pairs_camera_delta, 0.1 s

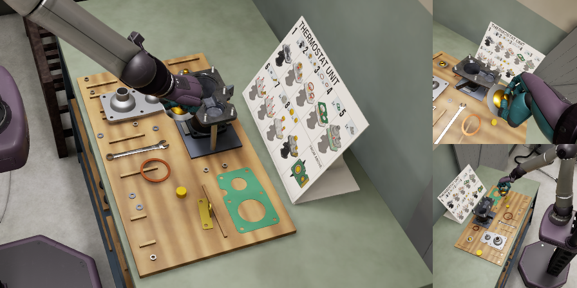R -81 -86 1440, -13 49 86, 93 -23 27, 3, tips 18 34 106, 18 59 108, 6 45 62, -10 42 56, -22 42 51. Base. Camera 2104, 5 -66 -75

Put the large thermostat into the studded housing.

position x=+20 y=-48 z=+46 rotation rx=-5.0 ry=+1.3 rz=-1.5 grip=-3 thumb thumb_x=+1 thumb_y=+9 thumb_z=-4 index index_x=+2 index_y=-9 index_z=-5 middle middle_x=+0 middle_y=+0 middle_z=+0 ring ring_x=+0 ring_y=+0 ring_z=+0 little little_x=+1 little_y=-1 little_z=+0 | base forward=+0 left=+0 turn_left=+0.0
